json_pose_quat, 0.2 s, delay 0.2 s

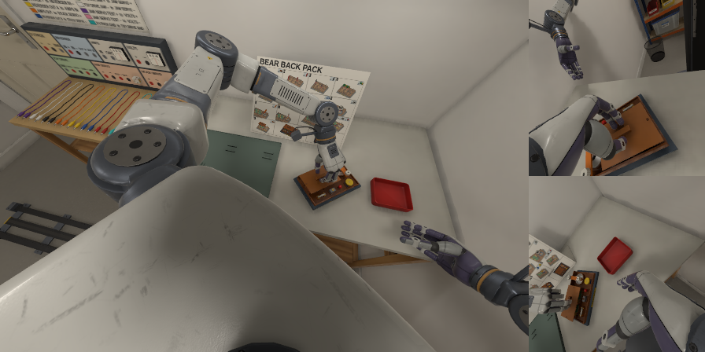R 443 -135 146, -18 89 -41, 79 -11 -60, 96, tips 15 -12 123, 21 106 124, 4 106 125, -13 107 122, -28 104 102. L 464 143 71, -1 0 -100, 25 97 -1, 20, tips 15 -27 124, 24 -62 125, 6 -62 125, -10 -42 58, -21 -41 53. Base. Head 47 60. Camera 95 49 628, 33 36 -87, 74 -68 0
{"right": {"position": [0.443, -0.135, 0.146], "rotation": [0.515, -0.726, -0.422, -0.173], "gripper": 0.096, "thumb": [0.015, -0.012, 0.123], "index": [0.021, 0.106, 0.124], "middle": [0.004, 0.106, 0.125], "ring": [-0.013, 0.107, 0.122], "little": [-0.028, 0.104, 0.102]}, "left": {"position": [0.464, 0.143, 0.071], "rotation": [0.006, -0.124, -0.992, 0.002], "gripper": 0.020, "thumb": [0.015, -0.027, 0.124], "index": [0.024, -0.062, 0.125], "middle": [0.006, -0.062, 0.125], "ring": [-0.010, -0.042, 0.058], "little": [-0.021, -0.041, 0.053]}, "base": [0.000, 0.000, 0.000], "head": [0.826, 1.055]}

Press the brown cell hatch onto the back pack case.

{"left": {"position": [0.463, 0.143, 0.085], "gripper": 0.003, "thumb": [0.016, -0.041, 0.120], "index": [0.022, -0.056, 0.124], "middle": [0.006, -0.057, 0.123], "ring": [-0.010, -0.040, 0.062], "little": [-0.021, -0.039, 0.057]}}
